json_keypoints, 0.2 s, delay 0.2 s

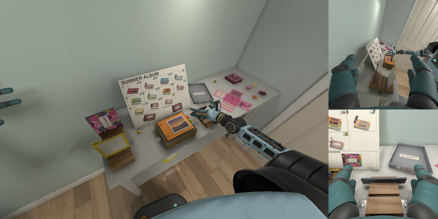R 502 -405 57, 92 14 -35, 15 -99 -1, 112, tips 19 -72 128, 19 72 128, -19 72 128, -19 -72 128. L 474 302 363, 22 -97 -15, -93 -25 26, 112, tips 19 66 131, 19 -66 131, -19 -66 131, -19 66 131. Base. Head -20 49. Camera 126 -27 590, 62 -23 -75, -34 -94 0
{"right": {"points": [391.1, -422.3, 99.9, 492.2, -340.2, 57.9, 511.8, -470.4, 56.9], "thumb": [18.6, -72.1, 127.9], "index": [18.6, 72.0, 127.9], "middle": [-18.6, 72.0, 127.7], "ring": [-18.6, -72.2, 128.0]}, "left": {"points": [447.7, 418.1, 381.0, 412.1, 286.0, 380.4, 535.0, 318.6, 346.3], "thumb": [18.6, 66.1, 131.0], "index": [18.6, -66.1, 131.0], "middle": [-18.6, -66.1, 131.0], "ring": [-18.6, 66.2, 131.0]}, "base": [0.0, 0.0, 0.000], "head": [-0.350, 0.850]}

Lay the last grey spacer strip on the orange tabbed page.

{"right": {"points": [405.8, -420.7, 88.6, 506.9, -338.7, 46.3, 526.4, -468.9, 45.4], "thumb": [18.6, -72.3, 127.8], "index": [18.6, 72.4, 128.3], "middle": [-18.6, 72.7, 127.8], "ring": [-18.6, -71.8, 128.1]}, "left": {"points": [447.6, 418.1, 381.1, 412.0, 285.9, 380.5, 535.0, 318.5, 346.6]}}
